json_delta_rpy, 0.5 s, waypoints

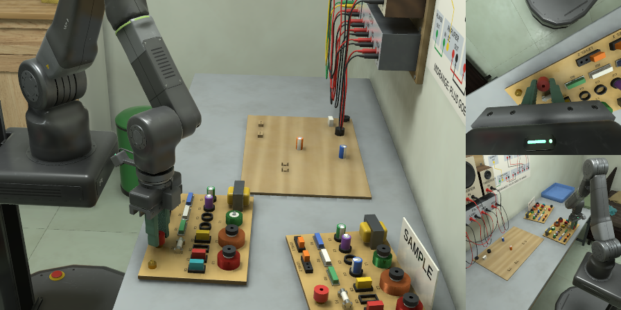R 357 -334 37, 0 0 -100, 40 92 0, 25. Base. Camera 565 -1333 735, -6 89 -46, 100 7 1

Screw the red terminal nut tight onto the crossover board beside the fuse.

{"arm": {"position": {"x": -0.4, "y": 0.3, "z": -0.7}, "rotation": {"roll": 0.1, "pitch": 0.0, "yaw": -1.2}, "grip": 0.36}, "base": {"forward": -0.1, "left": 0.0, "turn_left": 0.0}}
